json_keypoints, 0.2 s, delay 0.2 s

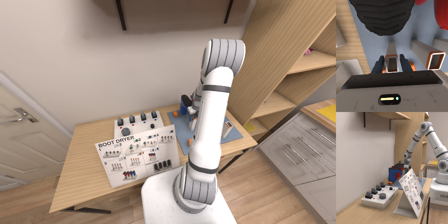R 462 -215 135, 0 0 -100, 0 -100 0, 44. Base. Head -17 47. Camera 0 127 792, 65 -20 -73, -29 -96 0
{"arm": {"points": [462.1, -214.7, 254.7, 461.9, -182.6, 134.8, 462.0, -246.6, 134.7]}, "base": [0.0, 0.0, 0.000], "head": [-0.297, 0.821]}

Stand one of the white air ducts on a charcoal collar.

{"arm": {"points": [462.5, -214.8, 254.8, 462.3, -192.2, 134.8, 462.4, -237.2, 134.8]}, "base": [0.3, 0.0, 0.000]}
